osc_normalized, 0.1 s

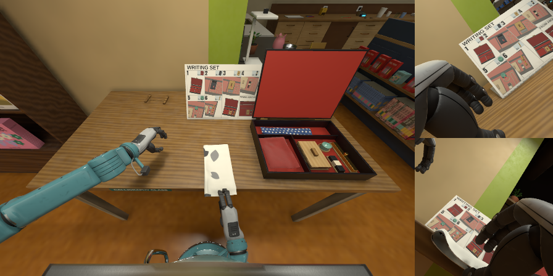R 324 -53 806, 85 17 -49, 50 0 87, 35, tips 15 21 125, 21 71 125, 4 71 126. L 512 189 918, 45 -27 -85, -85 16 -50, 35, tips 15 -22 124, 21 -71 126, 4 -72 125. Base. Head 0 49. Camera 145 0 1363, 66 0 -75, 0 -100 0

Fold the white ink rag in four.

[0.001, 0.002, -0.016, 0.001, -0.045, 0.001, 0.26, 0.000, 0.000, 0.000, 0.000, 0.000, 0.000, 0.000, 0.000, 0.000, 0.000, 0.000, 0.000, 0.000, 0.000, 0.000, 0.26, 0.000, 0.000, 0.000, 0.000, 0.000, 0.000, 0.000, 0.000, 0.000, 0.000, 0.000, 0.000, 0.000, 0.000]
